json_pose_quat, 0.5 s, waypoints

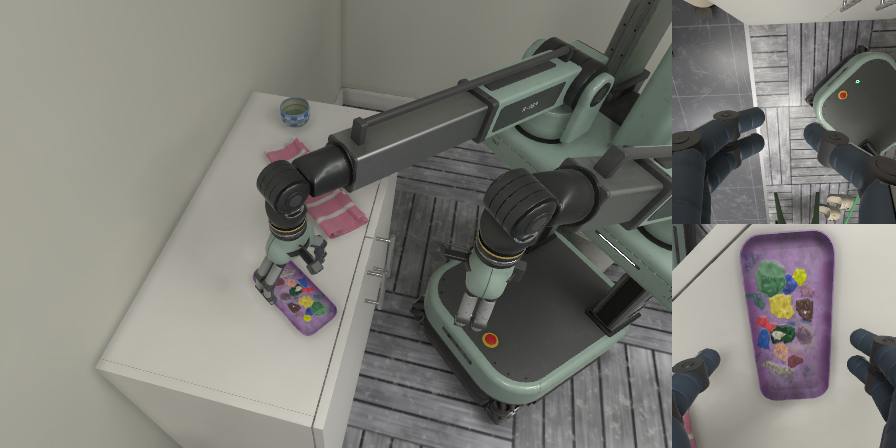R 736 -105 66, 1 0 -100, 98 18 1, 102, tips 0 -60 146, 12 59 146, -12 59 147. L 549 138 170, 0 0 -100, -77 -64 0, 30, tips 0 24 146, 12 -23 147, -12 -23 146. Camera 900 336 835, -30 -52 -80, -86 51 -1
{"right": {"position": [0.736, -0.105, 0.066], "rotation": [0.004, 0.642, 0.767, 0.003], "gripper": 0.102, "thumb": [0.000, -0.060, 0.146], "index": [0.012, 0.059, 0.146], "middle": [-0.012, 0.059, 0.147]}, "left": {"position": [0.549, 0.138, 0.170], "rotation": [0.002, 0.905, -0.425, 0.001], "gripper": 0.030, "thumb": [0.000, 0.024, 0.146], "index": [0.012, -0.023, 0.147], "middle": [-0.012, -0.023, 0.146]}}

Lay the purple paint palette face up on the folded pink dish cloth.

{"right": {"position": [0.744, -0.099, 0.015], "rotation": [0.017, 0.628, 0.778, -0.005], "gripper": 0.103, "thumb": [0.000, -0.061, 0.145]}, "left": {"gripper": 0.031, "thumb": [0.000, 0.025, 0.145], "index": [0.012, -0.023, 0.146]}}
